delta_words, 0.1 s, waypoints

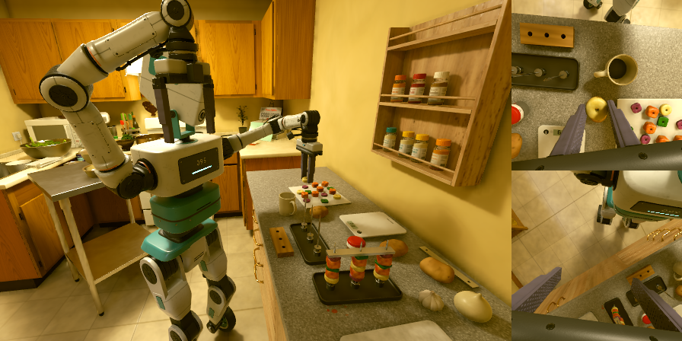R -165 103 587, 0 100 0, 54 0 84, 128. L 217 375 942, 0 100 1, -35 -1 94, 39. Base. Camera 1487, -1 33 94, 100 2 0

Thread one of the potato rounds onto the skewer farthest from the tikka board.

R right 0 tipaway 0 L left 1 near 75 tipnear 1 cw 4 close 2 B500500499
